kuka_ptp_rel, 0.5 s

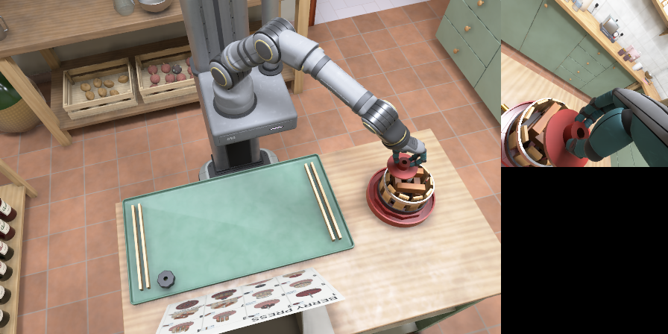R joints -34 34 0 71 28 46 -49, 489 377 224, 0 0 -100, 37 93 0, 23, tips 13 21 104, 20 55 105, 5 57 106. Torso joints 586. Base. Camera 940 -107 1128, -51 8 -85, 24 97 -5

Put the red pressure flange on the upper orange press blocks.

PTP_REL {A1 -2.20, A2 5.98, A3 -0.58, A4 -6.27, A5 -0.58, A6 -0.42, A7 2.08}
GRIP(8.3)
